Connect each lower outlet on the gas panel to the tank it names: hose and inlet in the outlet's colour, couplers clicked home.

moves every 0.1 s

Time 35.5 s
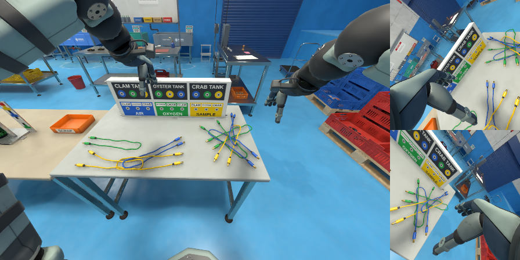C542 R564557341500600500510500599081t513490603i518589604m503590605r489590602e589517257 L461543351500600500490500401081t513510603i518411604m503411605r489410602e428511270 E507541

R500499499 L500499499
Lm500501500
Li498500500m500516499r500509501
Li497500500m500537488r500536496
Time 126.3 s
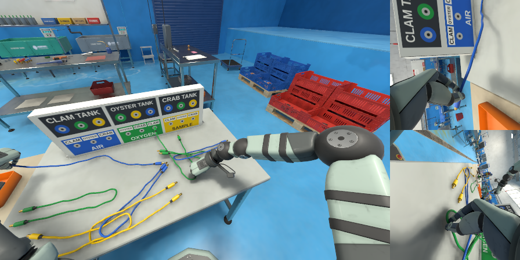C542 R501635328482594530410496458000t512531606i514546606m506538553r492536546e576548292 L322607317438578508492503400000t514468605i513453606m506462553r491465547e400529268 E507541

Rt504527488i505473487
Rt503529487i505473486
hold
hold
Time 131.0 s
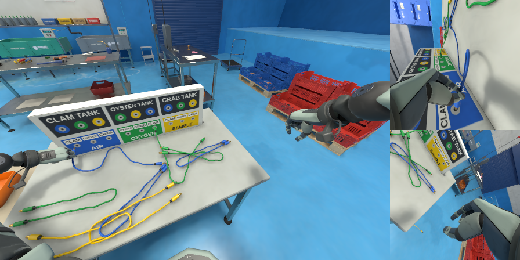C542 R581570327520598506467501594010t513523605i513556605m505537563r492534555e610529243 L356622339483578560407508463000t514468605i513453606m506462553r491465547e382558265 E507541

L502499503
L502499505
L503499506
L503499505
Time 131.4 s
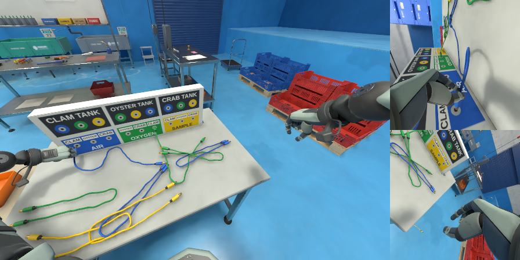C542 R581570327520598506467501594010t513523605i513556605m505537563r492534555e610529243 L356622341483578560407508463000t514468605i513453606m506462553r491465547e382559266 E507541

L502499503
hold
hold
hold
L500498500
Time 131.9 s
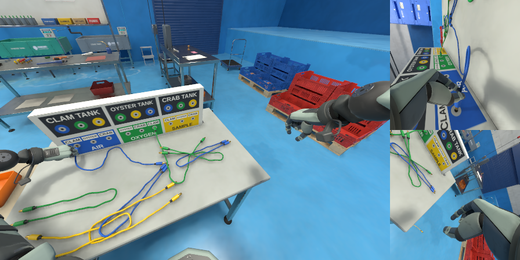C542 R581570327520598506467500594010t513523605i513556605m505537563r492534555e610529243 L356622342483578560407508463000t514468605i513453606m506462553r491465547e382559266 E507541

L499498502
L499498503
L499498504
L499497504500499500500
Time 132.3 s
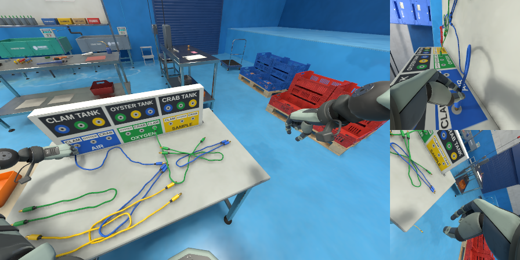C542 R581570327520598506467500594010t513523605i513556605m505537563r492534555e610529243 L356622344483578560407508463000t514468605i513453606m506462553r491465547e382561266 E507541

L498496504
L498495504501498500500
L498496504
R500501500 L499497503501498500500
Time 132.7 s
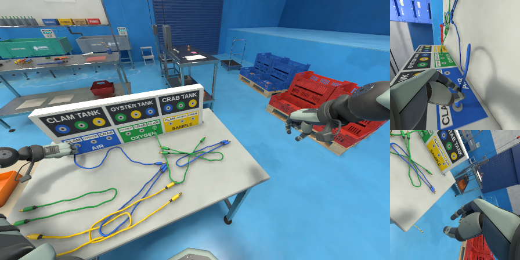C541 R581570327520598507467500594010t513523605i513556605m505537563r492534555e610529244 L354621345482578560408508461000t514468605i514453606m506462553r491465547e382562267 E507541

hold
hold
hold
hold
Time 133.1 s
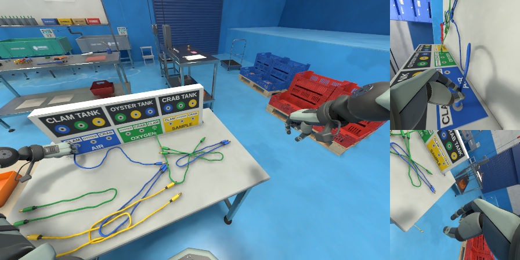C542 R580570327520598506467500594010t513523605i513556605m505537563r492534555e610529243 L354621345482578559409509460000t514468605i514453606m506462553r491465547e382561267 E507541

L500498502502500501500t502471486i506528485r500499500
L499498502504499502500t504463478i508536476
L499497503506499503500t504462477i508537475
L499497504507499503500t504462476i508537474
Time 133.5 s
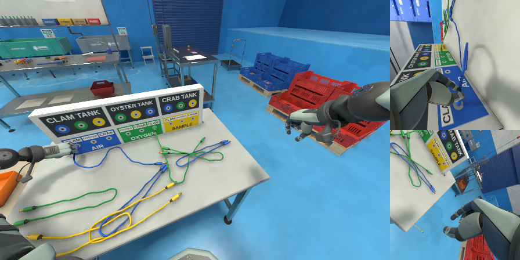C541 R580570327520598507467500594010t513523605i513556605m505537563r492534555e610529244 L354621346479576562409508460000t514467605i514454606m506462553r491464547e382560267 E507541

L499498506506499502500i508537474
L498498508504500502500
L497498510
L496498513
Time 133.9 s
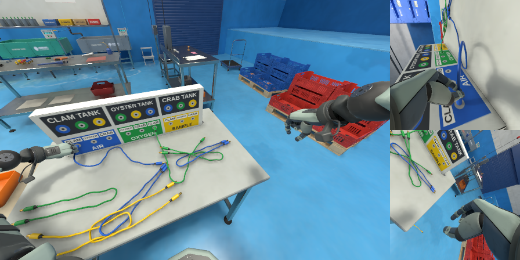C541 R580570327520598507467500594010t513523605i513556605m505537563r492534555e610529244 L353621347478572565409508460000t516465604i514455606m506462553r491464547e382562268 E507541

L497495513
L497492512503499501500t502468479i507531477r500500499
L498492512t501469480
hold
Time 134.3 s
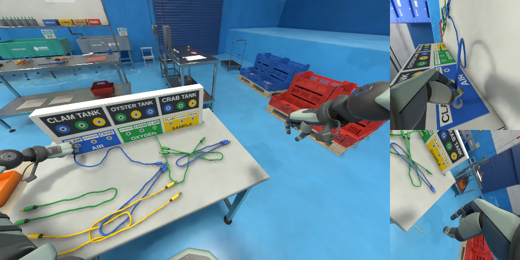C541 R580570327520598507467500594010t513523605i513556605m505537563r492534555e610529245 L353622348478573565409508460000t520460602i515459604m506462553r491464547e381564268 E507541

hold
hold
L498493507t499472482i506529479
L499495504t497482490i504520488m500501502r500501502
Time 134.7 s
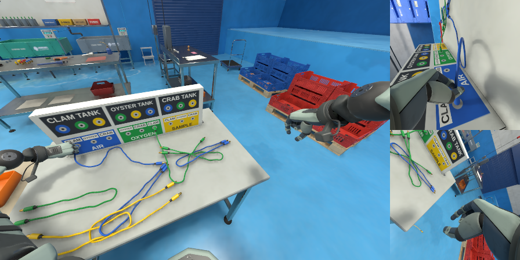C541 R580570327520598507467500594010t513523605i513556605m505537563r492534555e610529244 L353622348478572565409508460000t522459602i515460603m506462553r491464546e381563268 E507541

L501496501t493502499i500501498m500502506r500502505
L501497499t492508503i499494502m500501506r500501506
L501497499t490513503i498489502m500500505r500500506
Lt490515502i498486502m500500505r500501505
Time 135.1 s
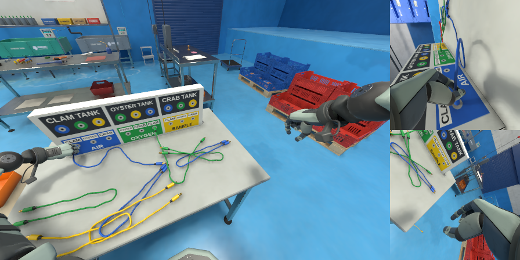C542 R581571327520598506467501594010t513523605i513556605m505537563r492534555e610529243 L354622347477571566409508460000t518466604i514455605m506464559r491465553e382561267 E507541

Lt494513501i498484501
Lt498509500i499490500
Lt500504500i500496500
Li500501500
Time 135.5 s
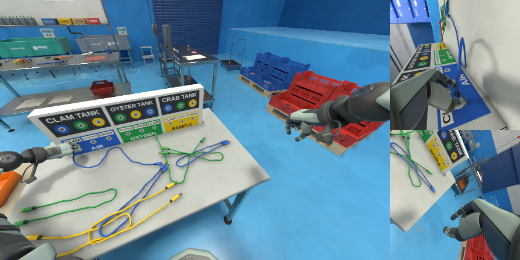C542 R581571327520598506467500594010t513523605i513556605m505537563r492534555e610529243 L354622347477571567409508460014t512479605i513441605m506464562r491466556e382561267 E507541

hold
hold
hold
L502497498
L503495497
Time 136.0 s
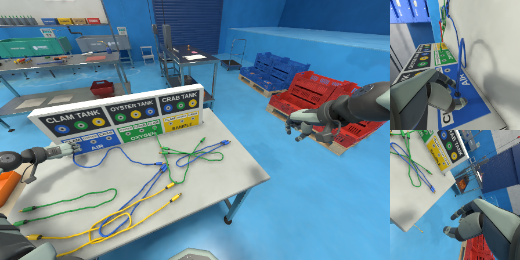C542 R581570327520598506467500594010t513523605i513556605m505537563r492534555e610529243 L354621347477571567409508460014t512479604i513442605m506464562r491466556e382561267 E507541

L503494496
L503495496
hold
hold
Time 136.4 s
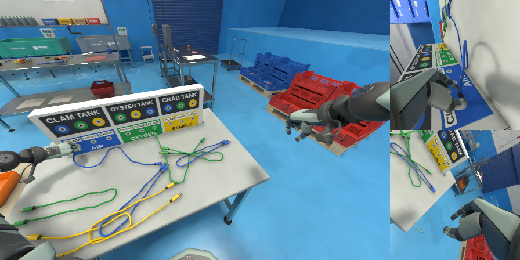C542 R580570327520598506467500594010t513523605i513556605m505537563r492534555e610529243 L355620346477571567409508460014t512479604i513442605m506464562r491466556e383558267 E507541

hold
Lt500496500i500504500
Lt500495500i500506500
Lt500495500i500506500
Lt500495500i501506500
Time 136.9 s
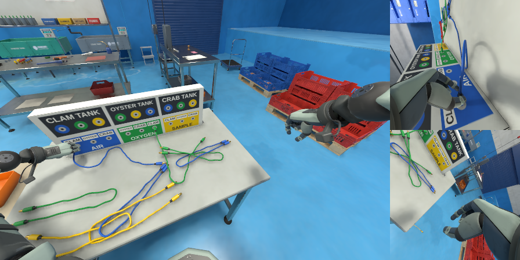C542 R581570327520598506467500594010t513523605i513556605m505537563r492534555e610529243 L355620346477571567409508460006t512474605i513448606m506464562r491466556e383558267 E507541

Lt500496500i501506500
Lt500495500i501506500
Lt500501500i501506500
Lt500498499
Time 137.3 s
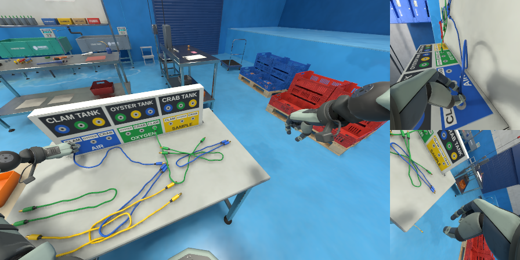C542 R581570327520598506467500594010t513523605i513556605m505537563r492534555e610529243 L355620346477571567409508460002t513473605i514453606m506464562r491466556e383558267 E507541

L501498499t501490497i502510496m500500499r500500499
Lt502481493i503516492m500500497r500500497
Lt502480492i503516491
Lt501486496i502512495m500500497
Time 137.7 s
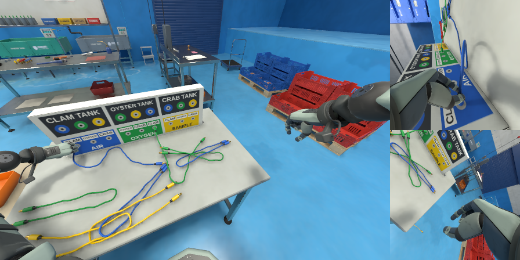C542 R581570327520598506467501594010t513523605i513556605m505537563r492534555e611529243 L355620346477571567409508460000t513471604i514455605m506464560r491466553e383558267 E507541

Lt501490497i502510496m500500497r500500498
Lr500500498
Li502511496m500500497r500500498
Lr500500498
hold
Lm500500498r500499498
Lt501487496i502513495r500499498
L501499499500500501500t502482494i503518493m500499498
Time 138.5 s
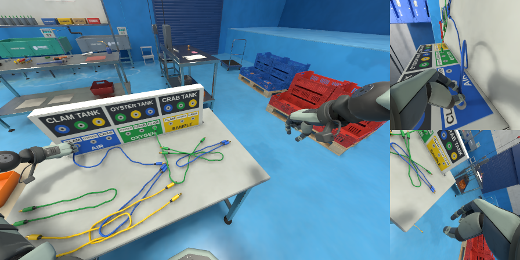C542 R581570327520598506467500594010t513523605i513556605m505537563r492534555e610529243 L355620346477571567409508460000t513471604i514454605m506464554r491466549e383558267 E507541

L500500500t502481493i503518492r500499499
L500500501501500501500r500499499
L499501501t502479492i504520490m500499499
L499501503501500500500t502476490i504524488r500499499
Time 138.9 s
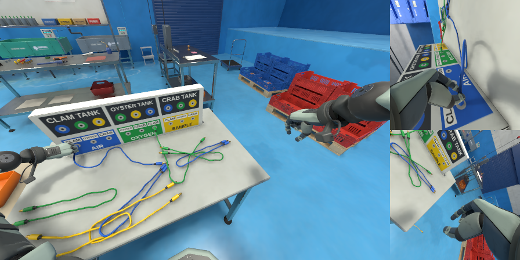C542 R580570327520598507467500594010t513523605i513556605m505537563r492534555e610529243 L354621346476570567409507460000t513471604i514455606m506462553r491464547e383559268 E507541

L498500505t503472487i505527485
L498499508t503469484i506530482
L497499511t504466481i507533478
L497499512502499501500t505463478i508535475
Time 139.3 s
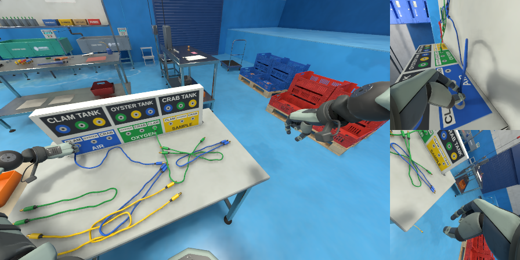C541 R580570327520598507467500594010t513523605i513556605m505537563r492534555e610529245 L354621348477571567408508461000t515470604i514455606m506462553r491464547e382561269 E507541

L496498512t504464479
hold
Lt504463478
hold
hold
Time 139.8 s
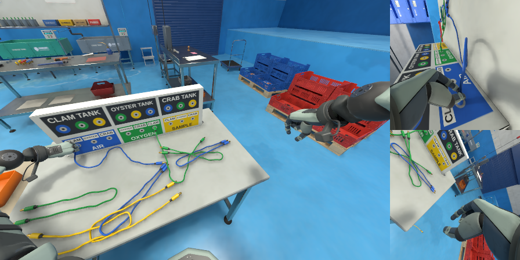C541 R580570327520598507467500594010t513523605i513556605m505537563r492534555e610529245 L353621349476570567409507460000t515470604i514456605m506462553r491464547e381562269 E507541

R499500502 L500499504t503466482i506532479m500500501r500500501
L501499500t501481492i503517491m500501504r500501504
L501499500t499499499i499497499m500502507r500502506
L501499500t499506500i499489500m499501506r500501506
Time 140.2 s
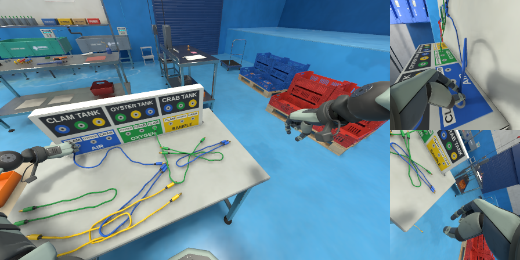C542 R581570327520598506467501594010t513523605i513556605m505537563r492534555e610529244 L354621348476570568409507460000t514471604i514455605m506463556r491465550e383560268 E507541

Lt499507500i499488500m500500503r500501504
L501498500t499507500i499488500m500500502r500501503
L500496499t498505500i499496500m500500502
L501492498500501500500t499502500
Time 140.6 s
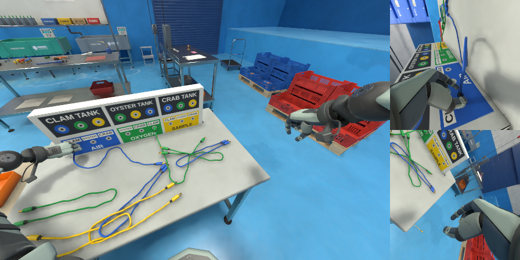C542 R581570327520598506467501594010t513523605i513556605m505537563r492534555e610529243 L354621348476569568409507460013t513478604i513442605m506464561r491466555e383560267 E507541

L503485498500504500500t500499500i500502500m500500502
L507479497499508500500i500502500
L516476495499513500500
L526478492498517500500e501494496
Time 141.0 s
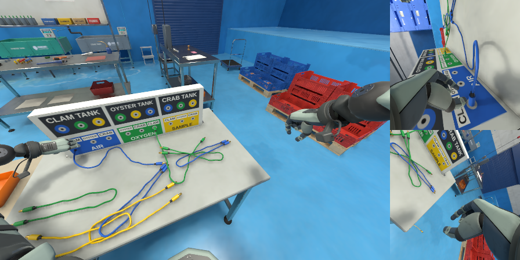C542 R581570327520598506467500594010t513523605i513556605m505537563r492534555e610529243 L357613347484570569405507470011t513478604i513444605m506464562r491466555e382559266 E507541

L539483489498521500500e502487496
L549490487498523500500e504482498
L555496486498525501500e507480502
L558500486498526501500e510481505
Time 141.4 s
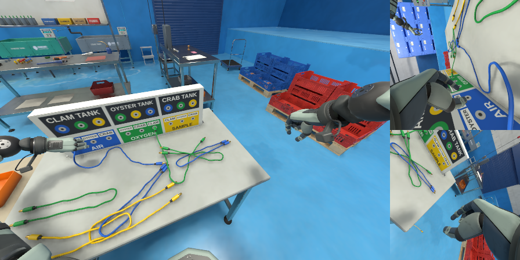C542 R581570327520598506467500594010t513523605i513556605m505537563r492534555e610529243 L377609343506572569400506502011t513477604i513444605m506464562r491466555e384552266 E507541

L560502486498526501500e512481510
L559503486498525501500e514482512
L560504486498525501500e517483516
L560504485498526501500e521486521
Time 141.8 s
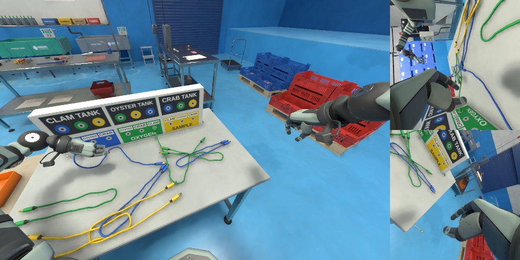C542 R581571327520598506467501594010t513523605i513556605m505537563r492534555e610529243 L403611338530574560408505539011t513477604i513444605m506464562r491466555e390543271 E507541

L559504486498526502500e524486523
L559505487498525502500e526487522
L560505487498525502500e530488524
L560504487498525502500
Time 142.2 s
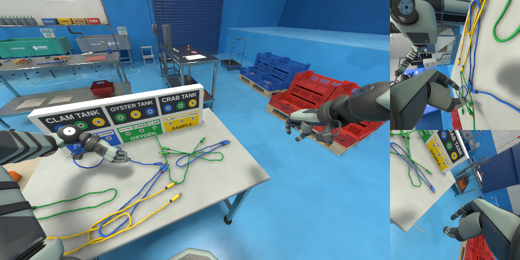C542 R580570327520598506467501594010t513523605i513556605m505537563r492534555e610529243 L429613332547577543428505570011t513477604i513444605m506464562r491466555e401537280 E507541

L560504487499526502500
L559505487499525502500
L559505487499525502500
L560504487500525503500
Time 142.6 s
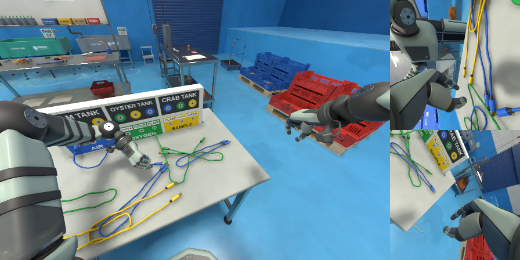C542 R580571327520598506467501594010t513523605i513556605m505537563r492534555e610529243 L455616327557579521459505591011t513477604i513444605m506464562r491466555e419534292 E507541

L559504488500525503500
L560505488500525502500
L560505488500525502500
L559505488500525502500
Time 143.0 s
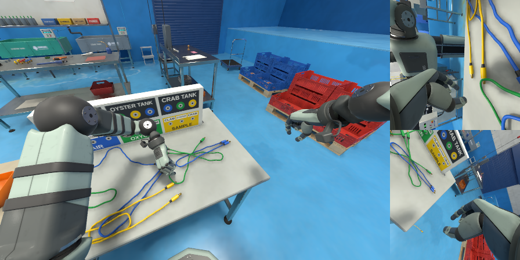C542 R580571326520598506467500594010t513523605i513556605m505537563r492534555e610529243 L481618321558581499496504600011t513477604i513444605m506464562r491466555e439537300 E507541

L557505488501524502500
L555505488501523502500
L547504490501519502500
L535503493501514501500
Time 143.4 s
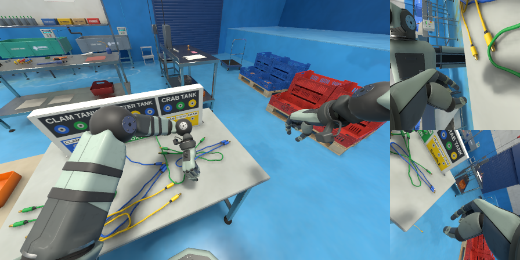C542 R580571326520598506467500594010t513523605i513556605m505537563r492534555e610529243 L504620317552583481528504596011t513477604i513444605m506464562r491466555e454546305 E507541

L521501495501509500500
L511500496500505500500
L504500498500502500500
hold
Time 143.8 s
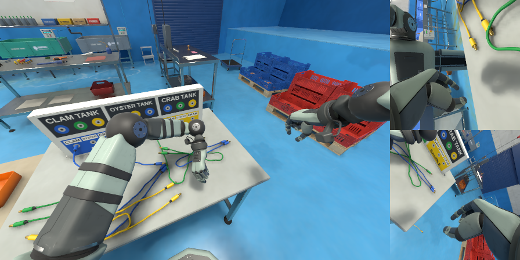C542 R580571326520598507467500594010t513523605i513556605m505537563r492534555e610529243 L511620315550583477537504593011t513477604i513444605m506464562r491466555e458551306 E507541

hold
hold
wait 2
L497500498
hold
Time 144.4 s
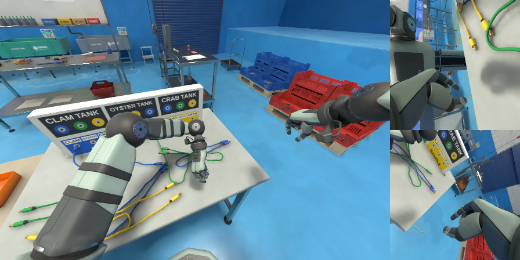C542 R580571326520598506467500594010t513523605i513556605m505537563r492534555e610529243 L510621315550583477537504593011t513477604i513444605m506464562r491466555e458550306 E507541

hold
hold
B501500504
B504499514
B508499529
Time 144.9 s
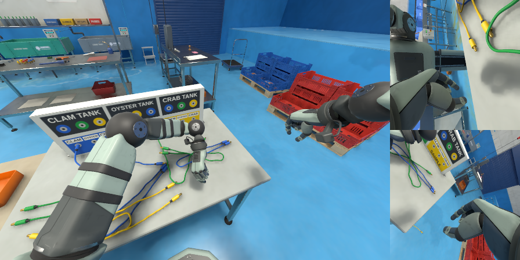C542 R580571327520598507467500594010t513523605i513556605m505537563r492534555e610529243 L510621316550583477537503593011t513477604i513444605m506464562r491466555e458550307 E507541

B513498544
R498500501500500500500 B516498556
B519498566
B520498572
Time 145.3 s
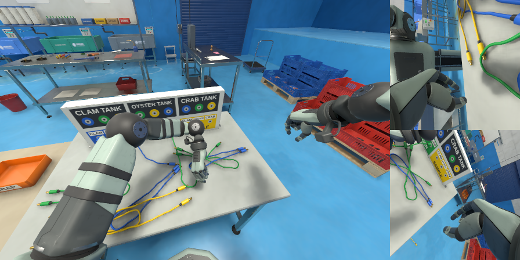C542 R580571327519598507467500594010t513523605i513556605m505537563r492534555e609529243 L510621316550583477537504593011t513477604i513444605m506464562r491466555e458551307 E507541

B520498573
B519498571
B518498565
B516498556
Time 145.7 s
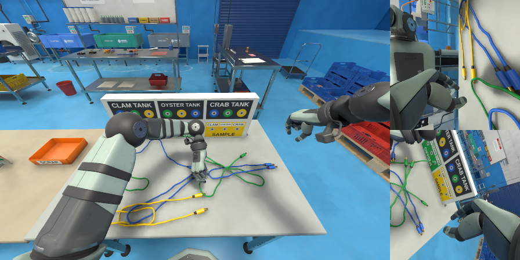C542 R580571326520598507467500594010t513523605i513556605m505537563r492534555e610529242 L510621315550583477537504593011t513477604i513444605m506464562r491466555e458550306 E507541

R499499499 B513499545
B509499532
B504500516
hold
